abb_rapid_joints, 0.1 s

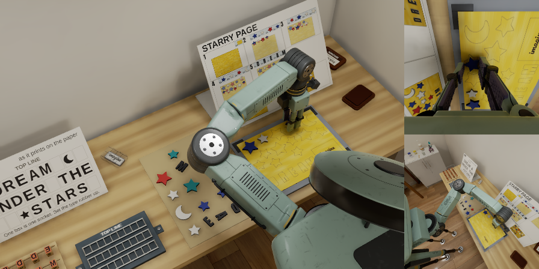R joints -30 109 84 105 70 91 14, 655 -205 895, 0 0 -100, -100 0 0, 30. Torso joints 585. Base. Camera -101 448 2147, 54 -25 -80, -48 -88 -5
MoveAbsJ [-29.6,108.8,83.7,105.0,70.4,91.0,13.5], vmax, fine, tool0;
g_MoveTo 30.4;
Set_torso [584.9];
Set_base [0.0,0.0,0.0];

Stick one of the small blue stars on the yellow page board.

MoveAbsJ [-29.5,108.3,84.3,105.1,71.0,90.4,13.5], vmax, fine, tool0;
g_MoveTo 24.7;
